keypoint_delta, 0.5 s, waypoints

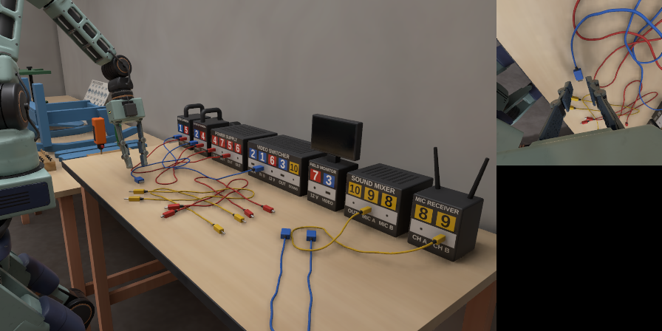R -339 346 1157, 19 95 -24, 79 -1 61, 34. Base. Camera 415, 0 30 95, 100 0 0

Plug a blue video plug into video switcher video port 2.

R502542500 B500500500
